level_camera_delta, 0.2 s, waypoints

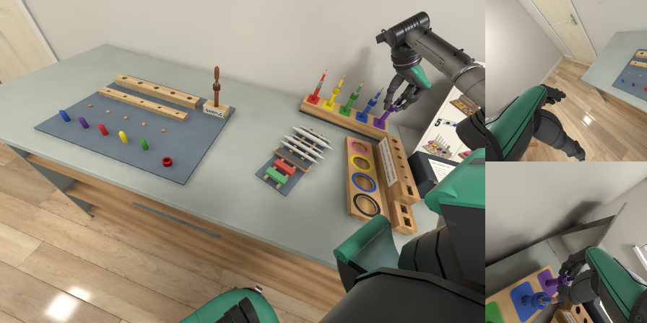R 521 294 533, 2 99 -15, 100 -1 4, 16, tips 15 31 124, 24 61 125, 6 63 125, -10 43 56, -22 42 51. L -452 -79 96, 0 100 0, 76 0 -65, 96, tips 15 12 123, 21 -106 124, 4 -106 125, -13 -107 122, -28 -104 102. Base. Head -32 39. Camera 1210, 9 76 65, 99 -12 0

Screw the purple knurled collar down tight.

R500500499501399501507t500497500i500504500m500504500r500500499l500500500 L499500499500500500500 B500500500 E500495
